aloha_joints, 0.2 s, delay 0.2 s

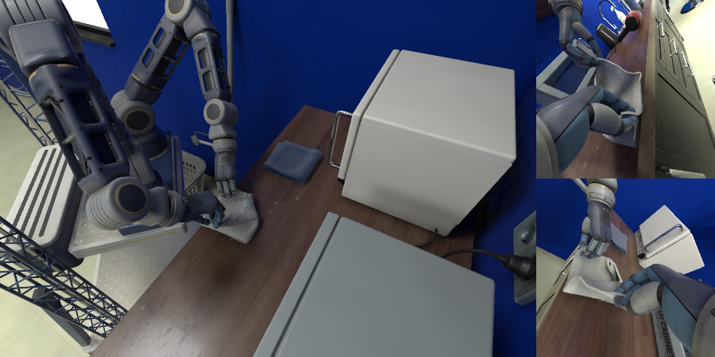R joints 75 -1 1 133 50 64 -124, 398 -359 106, 11 5 -99, 93 35 12, 1, tips 12 33 103, 18 45 105, 3 48 104, -10 42 102. L joints 19 42 74 129 1 7 -61, 443 -222 24, -3 -20 -98, 15 97 -20, 2, tips 13 -34 103, 17 -47 104, 3 -50 105, -10 -46 102. Torso joints 475. Camera 453 -725 617, 15 65 -74, 97 -25 -3
[0.331, 0.738, 1.291, 2.250, 0.016, 0.130, -1.064, 0.03, 0.013, -0.034, 0.103, 0.017, -0.047, 0.104, 0.003, -0.050, 0.105, -0.010, -0.046, 0.102, 1.313, -0.017, 0.025, 2.321, 0.880, 1.119, -2.171, 0.01, 0.012, 0.033, 0.103, 0.018, 0.045, 0.105, 0.003, 0.048, 0.104, -0.010, 0.042, 0.102, 0.475]

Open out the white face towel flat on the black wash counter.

[0.358, 0.655, 1.339, 2.226, 0.070, 0.149, -0.999, 0.00, 0.014, -0.042, 0.099, 0.017, -0.041, 0.102, 0.004, -0.047, 0.104, -0.010, -0.044, 0.102, 1.339, -0.024, -0.005, 2.313, 0.888, 1.130, -2.164, 0.00, 0.014, 0.043, 0.100, 0.017, 0.038, 0.103, 0.003, 0.045, 0.103, -0.010, 0.042, 0.102, 0.476]
